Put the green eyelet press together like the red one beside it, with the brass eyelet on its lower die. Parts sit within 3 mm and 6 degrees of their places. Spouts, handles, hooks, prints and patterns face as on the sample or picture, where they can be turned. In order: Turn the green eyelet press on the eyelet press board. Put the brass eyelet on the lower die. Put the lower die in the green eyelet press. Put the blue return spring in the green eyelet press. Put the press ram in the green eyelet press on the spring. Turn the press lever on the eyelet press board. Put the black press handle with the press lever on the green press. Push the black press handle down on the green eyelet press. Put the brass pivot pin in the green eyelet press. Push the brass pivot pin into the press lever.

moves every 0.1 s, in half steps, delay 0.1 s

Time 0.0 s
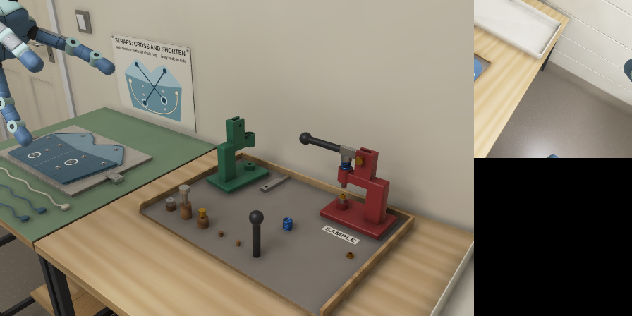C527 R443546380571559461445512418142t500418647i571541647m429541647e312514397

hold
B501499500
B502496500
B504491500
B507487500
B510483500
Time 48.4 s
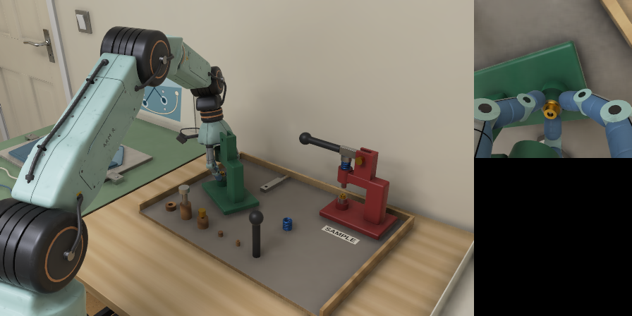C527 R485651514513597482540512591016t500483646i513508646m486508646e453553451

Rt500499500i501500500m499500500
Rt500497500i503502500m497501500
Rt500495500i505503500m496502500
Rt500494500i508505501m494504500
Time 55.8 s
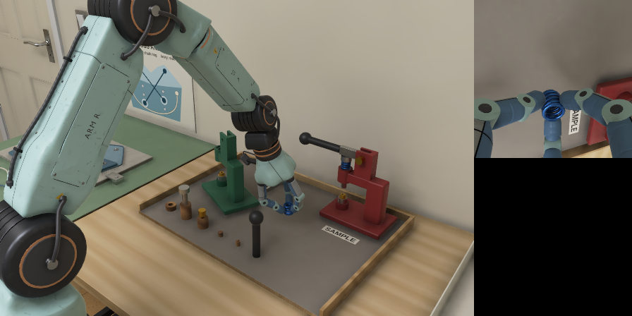C527 R525641467530595510591468527018t500483646i514508646m485508646e458524414

R500396500507480498500
R497396501507480498500
R489398511505478498500
R479406522505476498500
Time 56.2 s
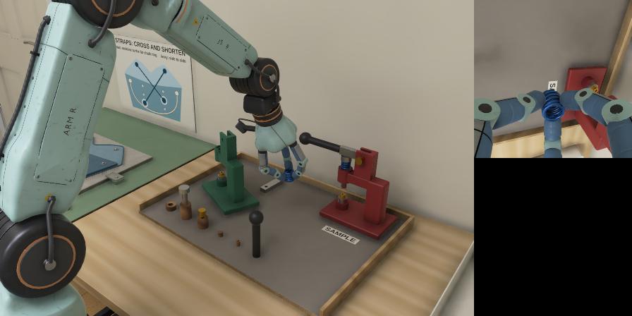C527 R525619468530593520585465539018t500483646i514508646m485508646e449516404

R462426544505474498500
R447450563504474500500
R437476572502478501500
R435492576502480501500
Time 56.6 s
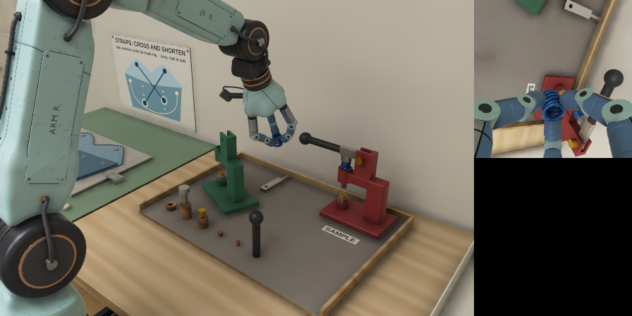C527 R517605476527592528577462551018t500483646i514508646m485508646e444514402

R433500577502480501500
R432502579502480501500
R432500579502480501500
R433502577501480503500
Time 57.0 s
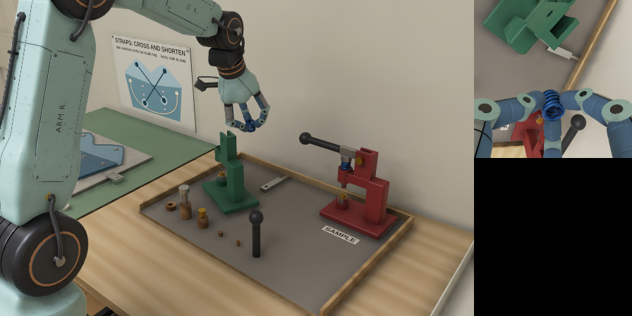C527 R501604496522592532567462563018t500483646i514508646m485508646e444516407

R432506579499480502500
R437516572497482501500
R456544550490482498500
R480572525482486496500
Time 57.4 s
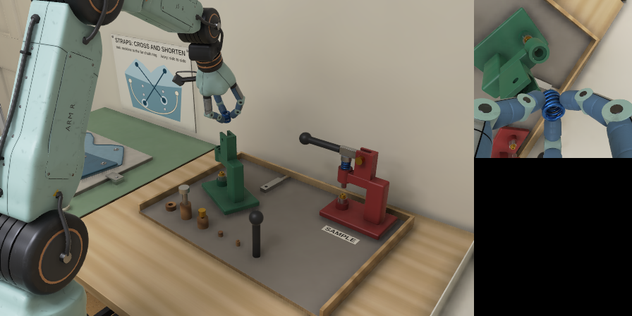C527 R488606510517593534559463572018t500483646i514508646m485508646e444519414

R494572511486492497500i488494494
R499552504494496500500
R501526498
R501508498
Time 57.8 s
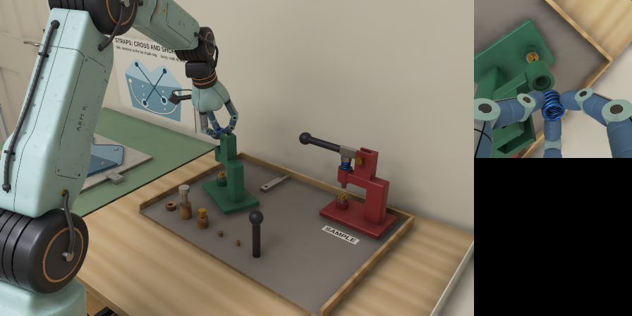C527 R485620514517595526553469579018t500483646i514508646m485508646e446525424

hold
R500500500
hold
R500506500493500502500
R499512502487500506500
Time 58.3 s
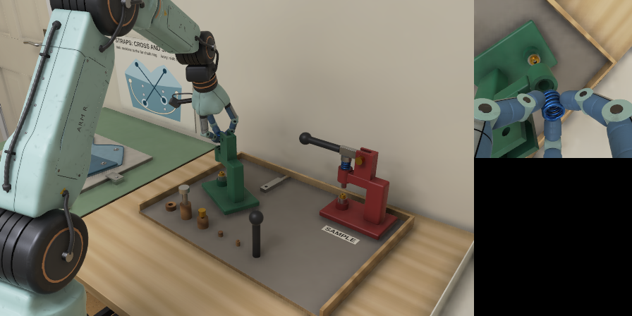C527 R485621513517595525553470579018t500483646i514508646m485508646e446525424

R499518502486500508500
R499518502492500505500
R500510500497500503500
R500502500
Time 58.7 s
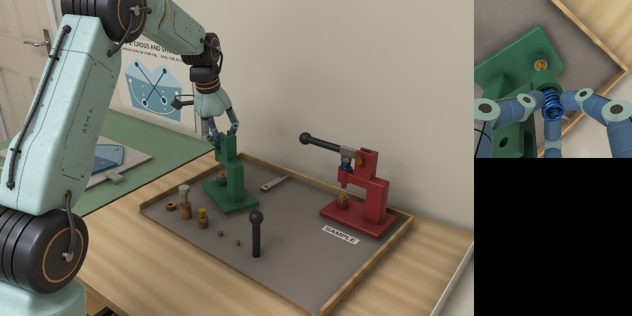C527 R485624514512598518554479582018t500483646i514508646m485508646e448528428

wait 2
R500502500
R500506500
R500508500
R500510500
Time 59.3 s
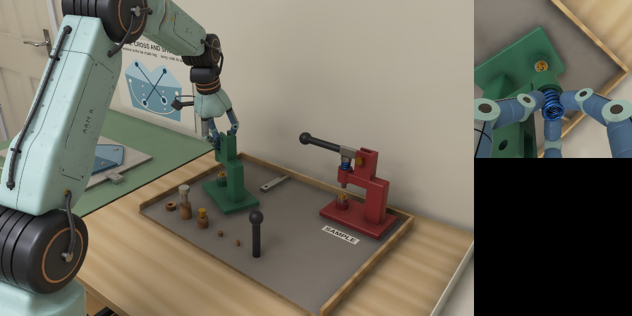C527 R485625514512598518554479582018t500483646i514508646m485508646e448529429

R500510500
R500500500
hold
hold
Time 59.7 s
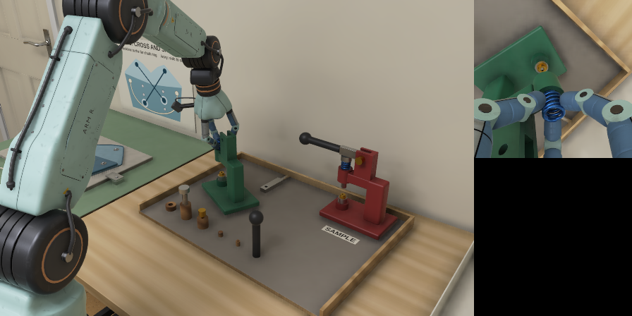C527 R485626514512598518554479582018t500483645i514508646m485509646e449529429

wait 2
R500500500
hold
R500504500
R500506500
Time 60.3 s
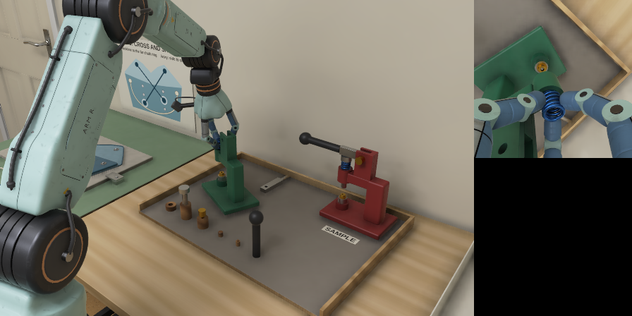C527 R485626514512598518554479582018t500483645i514508646m485509646e449529429

R500500500
hold
hold
hold
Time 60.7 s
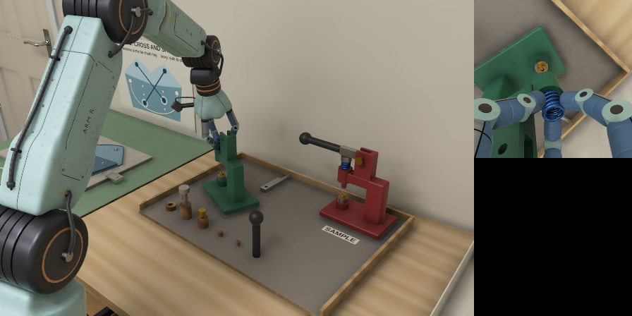C527 R485626514512598518554479582018t500483645i514508646m485509646e448529429

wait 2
R501494498i489493495m512492494
R501490498
R501492498
hold
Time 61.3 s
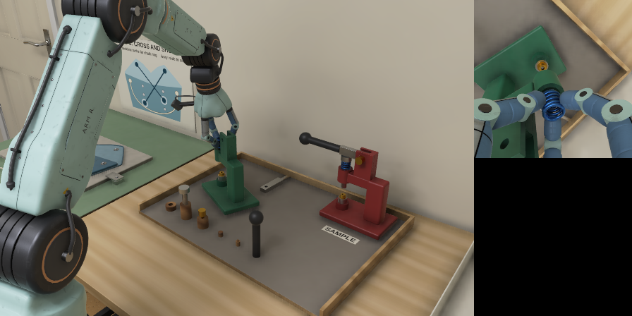C527 R485624513512598518554479582018t500483646i514508646m485508646e448528429

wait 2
R500504500
R500508500
R500508500
R500508500
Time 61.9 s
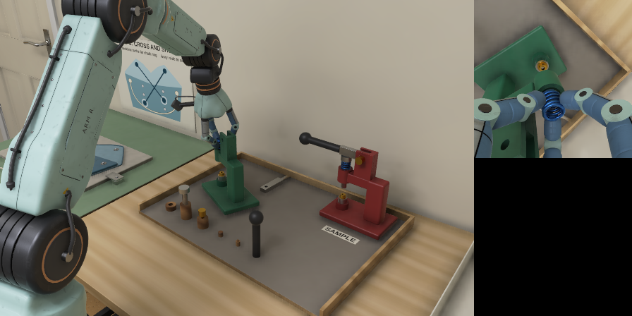C527 R485625513512598518554479582018t500483646i514508646m485508646e448528429

R500510500
R500500500
hold
hold
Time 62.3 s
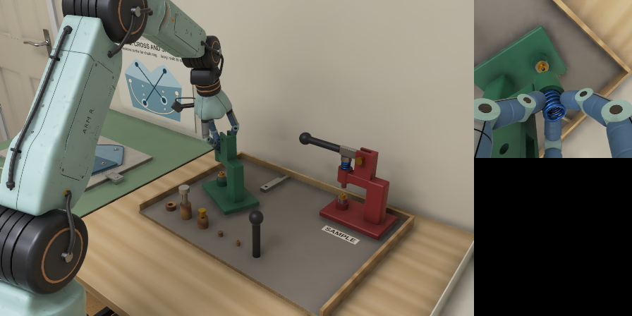C527 R485625513512598518554479582018t500483645i515508646m485508646e448528429

hold
hold
hold
hold
R500504500
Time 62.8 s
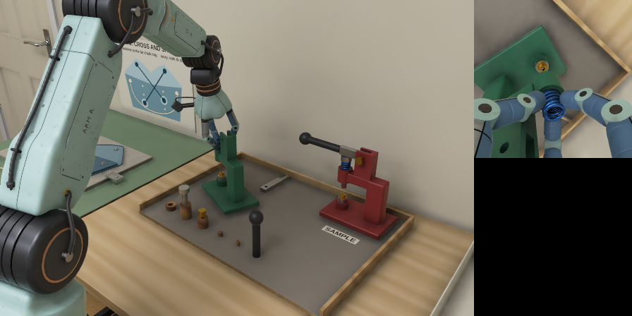C527 R485626513512598518554479582018t500483645i515508646m485508646e448528429

R500506500
R498510499
R500500500
hold
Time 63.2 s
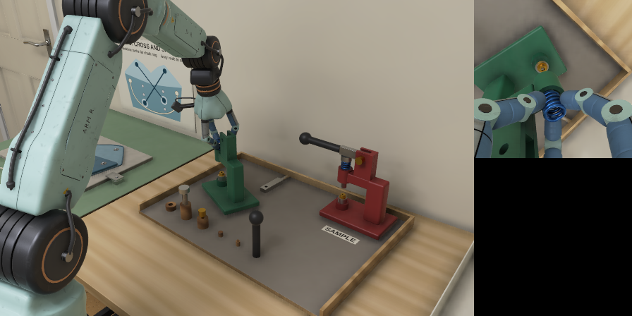C527 R485626513512598518554478582018t500484645i514509646m485509646e449529429

hold
hold
hold
hold
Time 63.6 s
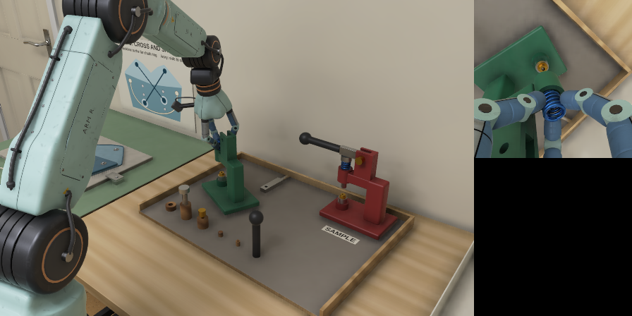C527 R485626513512598518554479582018t500483645i515508646m485508646e449528429

R497498501
R496496500
hold
hold
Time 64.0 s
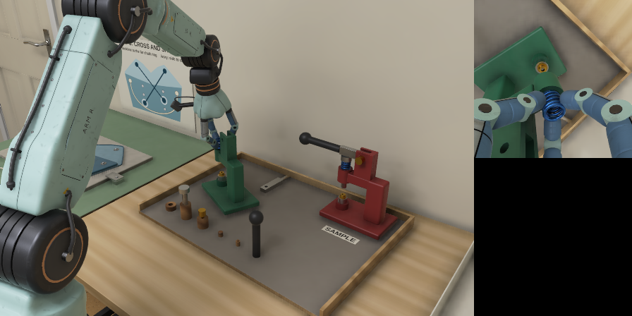C527 R484625514512598518554479582018t500483645i515508646m485508646e448528429

R500498500
Ri488494493m512494493
hold
hold
R500502500
